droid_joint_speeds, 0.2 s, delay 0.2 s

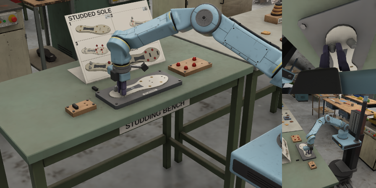R joints -12 60 29 61 -50 77 -68, 663 279 919, 0 0 -100, 100 -6 0, 16. Torso joints 528. Base. Camera -480 1065 1608, 71 -54 -45, -62 -79 -3

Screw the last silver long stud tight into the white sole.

[-0.18, 0.00, -0.38, -0.12, 0.36, 0.00, 1.81, 1.00, 0.000, 0.000, 0.000, 0.00]
